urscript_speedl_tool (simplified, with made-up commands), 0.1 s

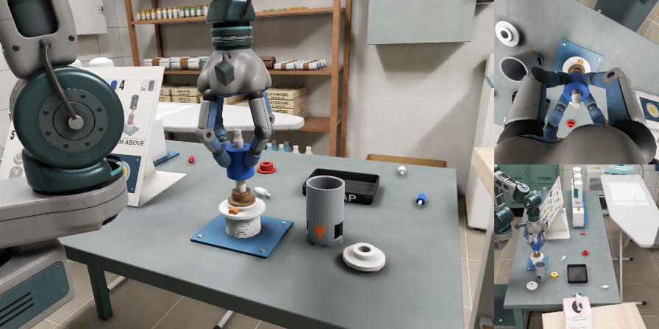R -22 182 573, 0 100 0, -65 0 76, 38, tips 0 -29 157, 28 0 158, 0 28 158, -29 0 157. Base. Camera 328, -2 33 94, 100 5 0

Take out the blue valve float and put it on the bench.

speedl(in_tool([0.002, 0.001, -0.227, 0.00, 0.00, 0.00]), a=5)
rq_move(218)
set_thumb([0.000, 0.000, 0.000])
set_index([0.000, 0.000, 0.000])
set_middle([0.000, 0.000, 0.000])
set_ring([0.000, 0.000, 0.000])
set_base([0.000, 0.000, 0.00])
